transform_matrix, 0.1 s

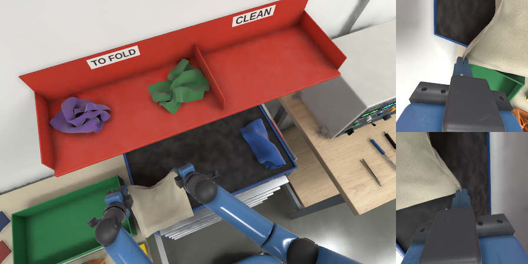R 686 144 101, 67 24 -70, 72 0 69, 2. L 686 360 102, 69 -14 -71, -72 0 -70, 2. Base. Camera 390 156 991, 42 -14 -90, -37 -93 -2
right matrix: -0.167 0.720 0.673 0.686 0.971 0.002 0.239 0.144 0.171 0.694 -0.700 0.101; gripper: 0.002
left matrix: -0.099 -0.718 0.689 0.686 -0.990 0.001 -0.141 0.360 0.101 -0.696 -0.711 0.102; gripper: 0.002
base: 0.000 0.000 0.000

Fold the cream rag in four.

right matrix: -0.167 0.720 0.673 0.687 0.971 0.001 0.239 0.144 0.172 0.694 -0.699 0.100; gripper: 0.000
left matrix: -0.098 -0.718 0.689 0.687 -0.990 0.001 -0.140 0.360 0.100 -0.696 -0.711 0.102; gripper: 0.000
